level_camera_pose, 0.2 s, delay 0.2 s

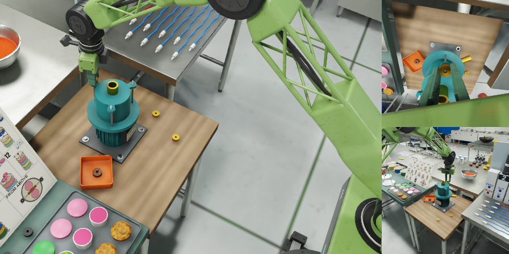R -178 955 901, 0 100 0, 8 0 100, 23. Base. Camera 1190, 10 78 62, 99 -12 0
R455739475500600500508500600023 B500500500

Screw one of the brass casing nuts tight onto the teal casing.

R455739475500600500508500600034
